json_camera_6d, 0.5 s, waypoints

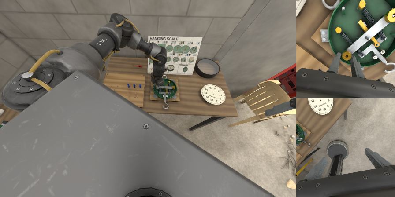R 458 77 315, 0 45 89, 83 50 -26, 110. L 66 -102 807, 0 45 89, 50 77 -39, 29. Base. Head 34 63. Camera 724, 0 -45 -89
{"right": {"position": [0.458, 0.077, 0.315], "rotation": [0.565, -0.736, 0.374, 0.825, 0.503, -0.256], "gripper": 0.110}, "left": {"position": [0.066, -0.102, 0.807], "rotation": [0.867, -0.444, 0.225, 0.498, 0.775, -0.389], "gripper": 0.029}, "base": [0.000, 0.000, 0.000], "head": [0.599, 1.101]}

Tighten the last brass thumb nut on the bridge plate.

{"right": {"position": [0.457, 0.077, 0.315], "rotation": [0.565, -0.737, 0.372, 0.825, 0.503, -0.256], "gripper": 0.110}, "left": {"position": [0.087, -0.109, 0.809], "rotation": [0.867, -0.445, 0.225, 0.499, 0.774, -0.389], "gripper": 0.029}, "base": [0.000, 0.000, 0.000], "head": [0.598, 1.100]}
